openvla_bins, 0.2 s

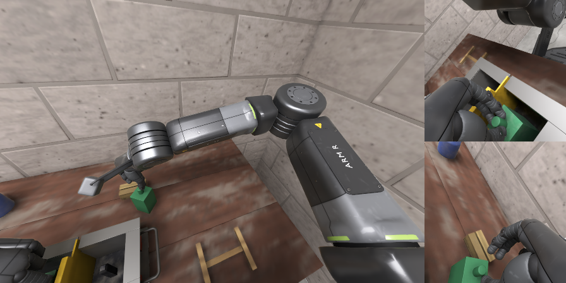R -224 119 417, -8 76 64, -83 -41 38, 31, tips 15 24 124, 24 70 126, 6 70 125, -10 40 66, -22 39 60. L -340 272 261, -8 76 65, -100 -6 -5, 7, tips 15 -36 124, 24 -58 126, 6 -57 125, -10 -43 56, -22 -42 51. Base. Camera 526, 8 -76 -65

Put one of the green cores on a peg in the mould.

128 128 128 128 128 128 83 128 128 128 128 128 128 128 128 128 128 128 128 128 128 128 128 128 128 128 128 128 0 128 128 128 128 128 128 128 128 128 128 128 128 128 128 128 128 128 128
